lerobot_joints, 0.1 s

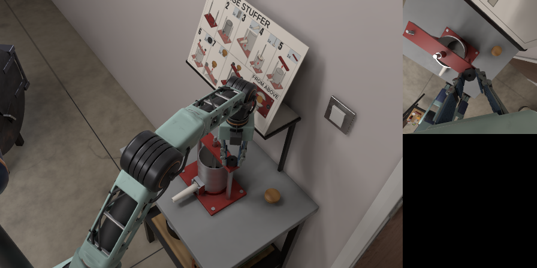R joints -3 31 19 81 -10 70 -29, 556 151 245, 0 0 -100, 79 -61 0, 32. Torso joints 325. Base. Camera 62 -400 1224, 37 53 -76, 83 -56 1
{"j1.pos": -3.3, "j2.pos": 30.7, "j3.pos": 18.9, "j4.pos": 81.0, "j5.pos": -10.2, "j6.pos": 70.0, "j7.pos": -29.3, "grip.pos": 23, "t1.pos": 325.2, "forward.pos": 0.0, "left.pos": 0.0, "turn_left.pos": 0.0}

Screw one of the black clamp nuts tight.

{"j1.pos": -7.5, "j2.pos": 30.6, "j3.pos": 12.9, "j4.pos": 80.3, "j5.pos": -7.0, "j6.pos": 70.0, "j7.pos": -3.6, "grip.pos": 0, "t1.pos": 325.2, "forward.pos": 0.1, "left.pos": -0.1, "turn_left.pos": 0.0}
